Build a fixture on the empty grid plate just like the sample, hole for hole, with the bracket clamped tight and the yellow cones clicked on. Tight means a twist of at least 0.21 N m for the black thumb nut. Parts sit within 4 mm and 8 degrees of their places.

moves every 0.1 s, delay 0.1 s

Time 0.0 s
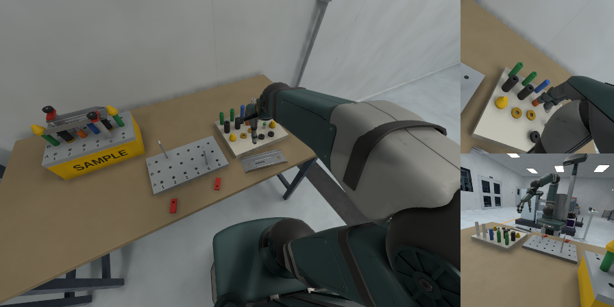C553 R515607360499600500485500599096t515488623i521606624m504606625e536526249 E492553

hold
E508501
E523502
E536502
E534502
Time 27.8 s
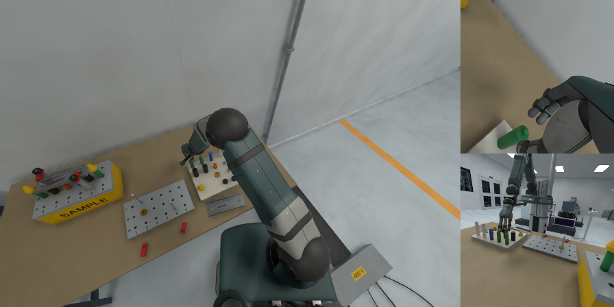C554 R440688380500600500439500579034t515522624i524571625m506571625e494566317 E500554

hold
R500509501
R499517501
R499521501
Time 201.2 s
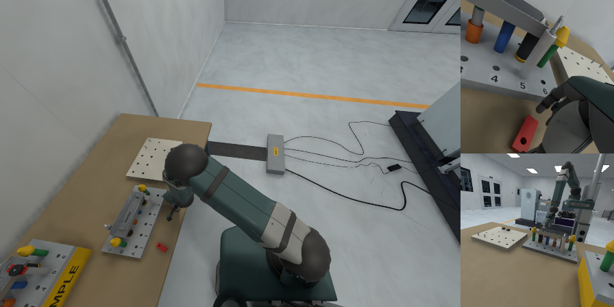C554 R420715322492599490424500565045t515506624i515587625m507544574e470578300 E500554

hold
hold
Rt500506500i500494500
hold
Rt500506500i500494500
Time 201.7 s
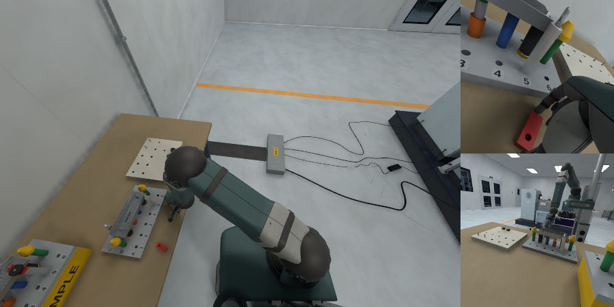C554 R420716322492599490424500564041t515508624i515584625m507544574e470579300 E500554

Rt500505500i500494500
hold
Rt500504500i500495500
Rt500502500i500498500
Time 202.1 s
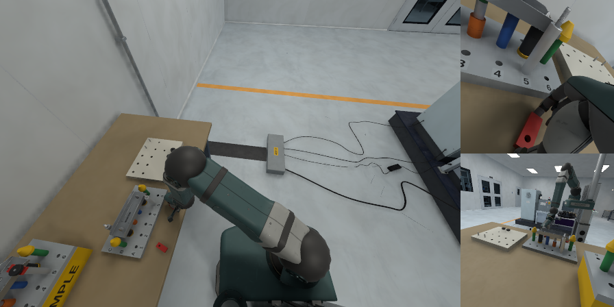C554 R420716322492599490424500565034t515512624i515579625m507544574e470579300 E500554

Rt501506500i501494500m500500498
Rt501510499i501490499m500500497
Rm500500497
R500499500t500512499i500489499m500500497
R500493501i501489499m500500497
R500485501m500500497
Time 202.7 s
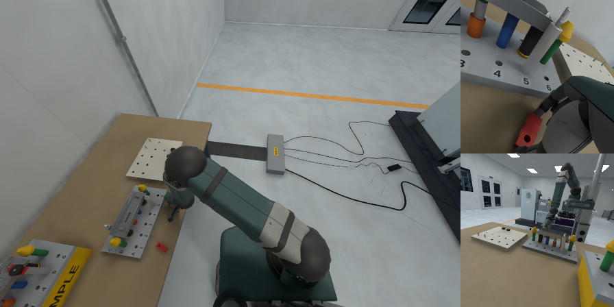C554 R420716322492599490424500564032t515514624i515578625m507544570e470578300 E500554

R499478504500501500500m500500497
R498472507
R497465512500502500500m500500497
R496460515500502500500
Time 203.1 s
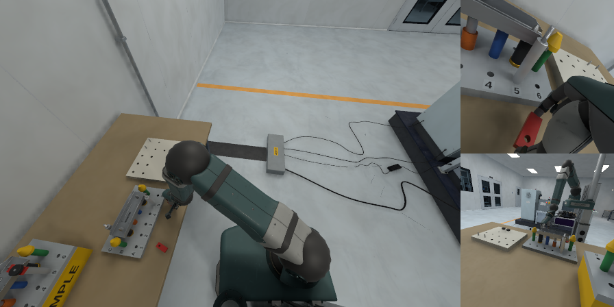C554 R420705325491599490424500565032t515514624i515578626m507544567e475569298 E500554

R495457518500503500500t501511499m500500497
R495455519500503500500
R495455520500503500500
R495457519m500501499
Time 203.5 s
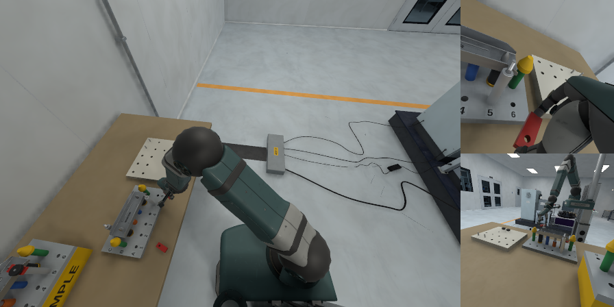C554 R417687332491599491427500568032t515514624i515578626m507544564e483557296 E500554

R496464517500502500500
R497472513
R498485507500501500500
hold
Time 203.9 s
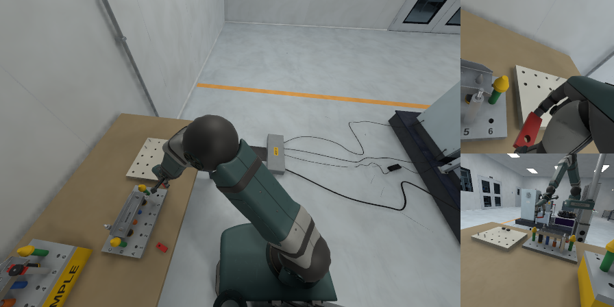C554 R416673338490599491429499570033t515514624i515578626m507545563e488551295 E500554

hold
hold
R501500501 B500500505
B500500519
R500500499 B500500538
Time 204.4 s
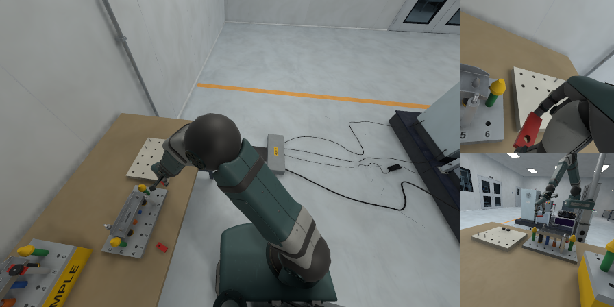C554 R416673339490599491429499571033t515514624i515578626m507545563e487551294 E500554

B500500552
B500500558
R500499500 B500500556
B500500546
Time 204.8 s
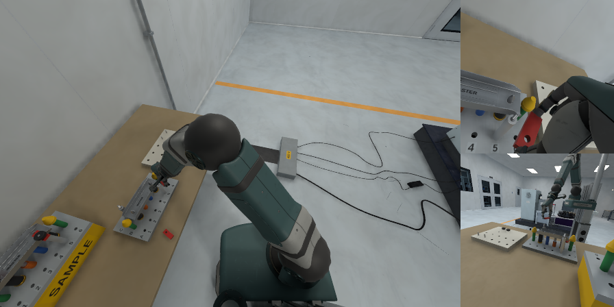C554 R416673339490599491429500571033t515514624i515578626m507545563e487551294 E500554

B500500529
R501500501 B503500510
B514500500
B528500497
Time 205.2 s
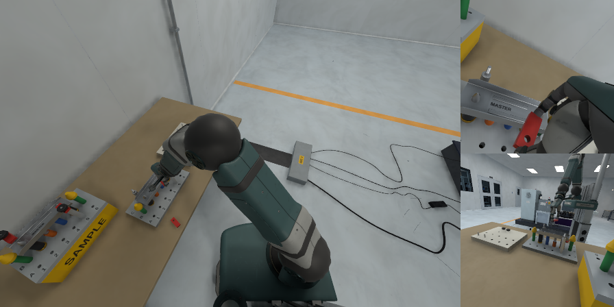C554 R416672339490599491429499571033t515514624i515578626m507545563e488551297 E500554

B536500497
B533500497
B521500498
R501498497500500500500
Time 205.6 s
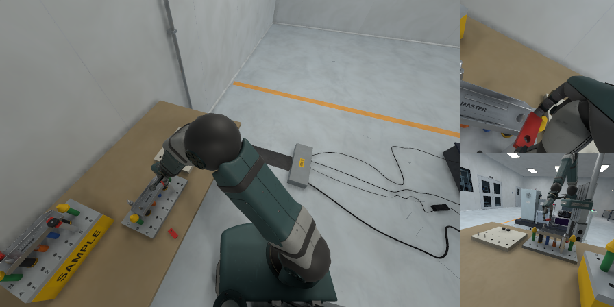C554 R416673338490599491429500571033t515514624i515578626m507545563e488551294 E500554

hold
hold
hold
hold
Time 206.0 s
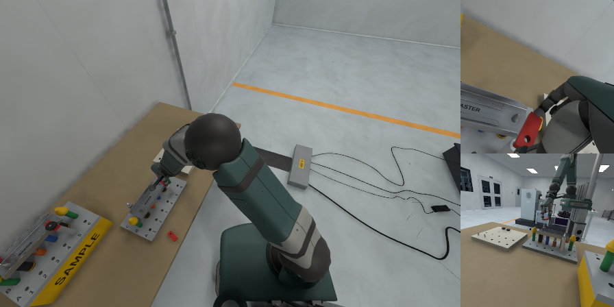C554 R416672339490599491429500571033t515514624i515578626m507545563e488551295 E500554

hold
R500500500
R499505504
R497510507500501500500
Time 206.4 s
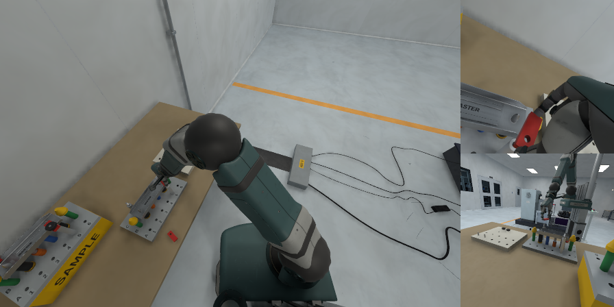C554 R416673339490599491429500571033t515514624i515578626m507545563e488552296 E500554

R497511507
R498510505
R500508502
R500504501
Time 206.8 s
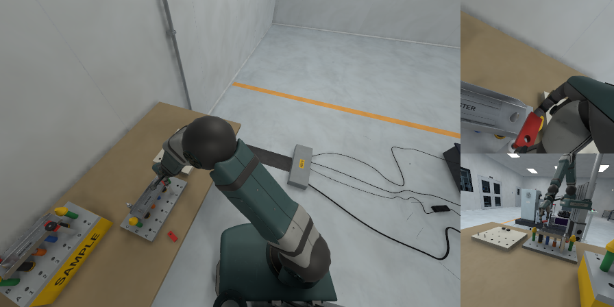C554 R415677341491599491430500571033t515514624i515578626m507545563e485555298 E500554

hold
hold
R500500500
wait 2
R500501501500502502500
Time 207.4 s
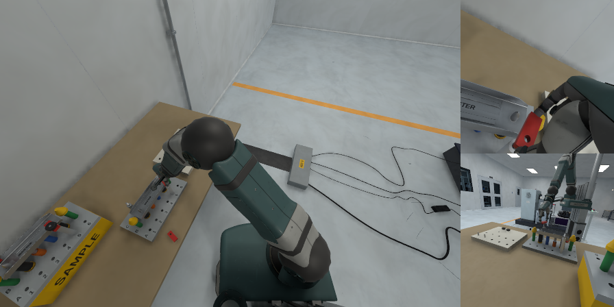C554 R415678342490599491430500571033t515514624i515578626m507545563e485556298 E500554

R499502503500503503500
R499503502500502502500
R500503501
R500503500
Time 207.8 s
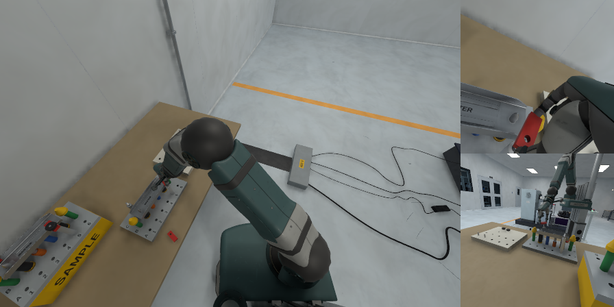C554 R414679342487599491432498573033t515514624i515578626m507545563e485557298 E500554

R500503500
R500504500
R500506500
R500506500
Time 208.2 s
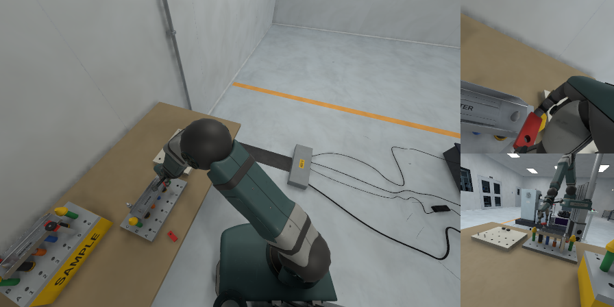C554 R414681342487599491432498573033t515514624i515578626m507545563e484558299 E500554

R500505500
R500505500
R500506500
R501506500
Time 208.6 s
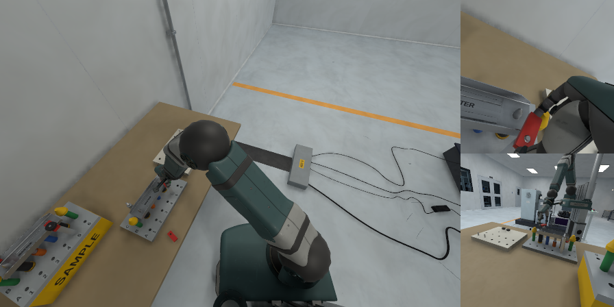C554 R414684342487599491432498573033t515514624i515578626m507545563e483560300 E500554

R501506500
R500506500
R500506500
R500505500
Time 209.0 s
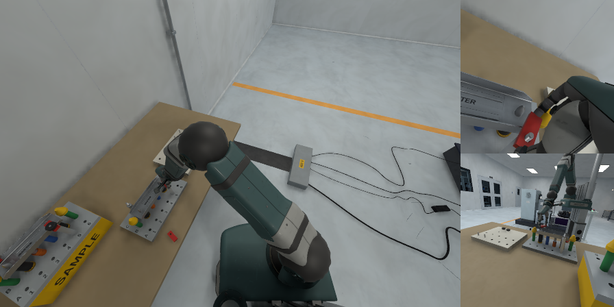C554 R414686342487599491432498573033t515514624i515578626m507545563e482561300 E500554

hold
hold
R499500500502496497500
R498500499503491494500
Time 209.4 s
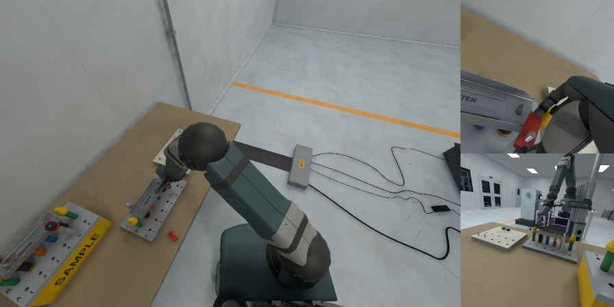C554 R414686342489599492430498572033t515514624i515578626m507545563e482562300 E500554

R498500498505489493500
R498500498506489494500
R498500498506489495500
R498500498506489495500
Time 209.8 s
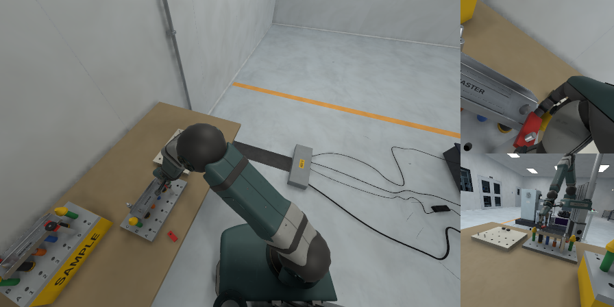C554 R414686342499600499419500559033t515514624i515578626m507545563e481562300 E500554

R498500497506489496500
R499500497507489496500
R499500497507488496500
R499500497507489496500
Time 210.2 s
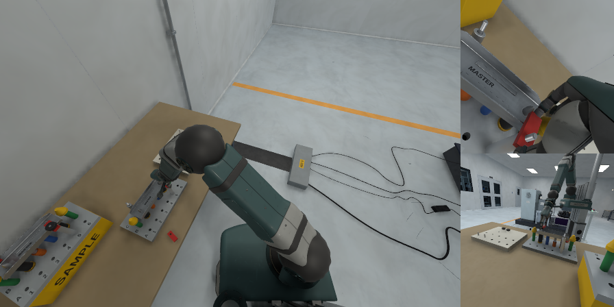C554 R413686341504600509411500545033t516514624i515578626m507545563e480562299 E500554

R499500497507489497500
R499500497507489498500
R500500498505493498500
hold
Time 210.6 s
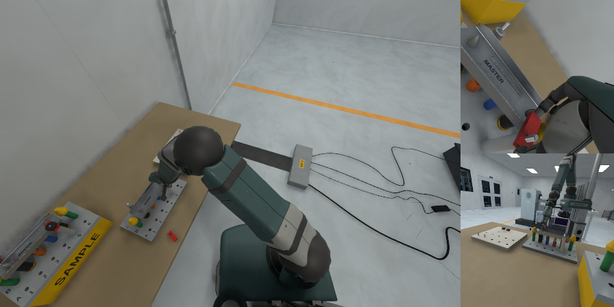C554 R413686340506598519405500532033t516514624i515578626m507545563e480561298 E500554

R500501500500500500500
hold
Rt501509499i500492499
Rt500503500i500497500
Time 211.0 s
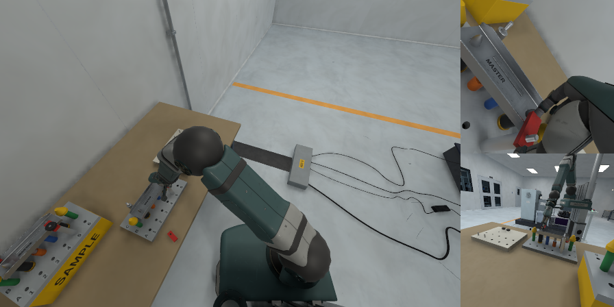C554 R413686340506598519405500531033t515513624i515578626m507545563e480561298 E500554

Rt500499500i500501500
Rt500497500i500503500
Rt500495500i500505500
Rt500492500i500509500m500499505
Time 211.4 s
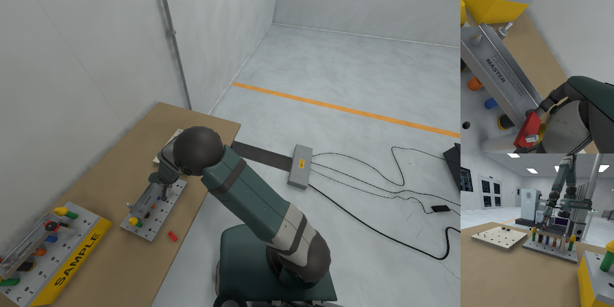C554 R413687340506598519405500531038t515510624i515581626m507545563e480561298 E500554

Rt500495500i500507500m500498507
Rt500498500m500498507
R500498500m500500506
R500490499
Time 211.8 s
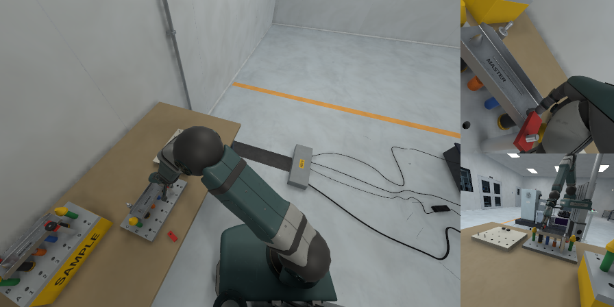C554 R413686340506598519405500531044t515506624i515586626m507543571e480561298 E500554

R501482497499501501500i500502499m500501503
R503482490497503502500
R506489481495505503500i500499500
R509499469493507505500i500499500
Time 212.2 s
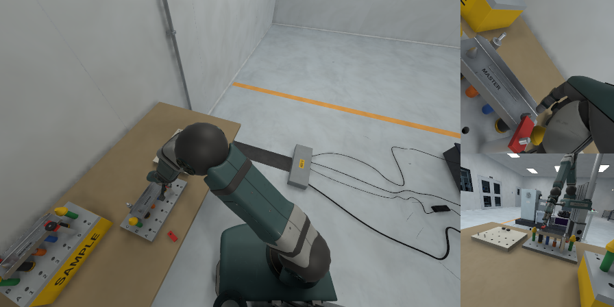C554 R414680336504599515407499535045t515506624i515588625m507544574e483556294 E500554

R511507460491509507500
R512513456489511507500
R512518454488511507500
R512523454488510507500
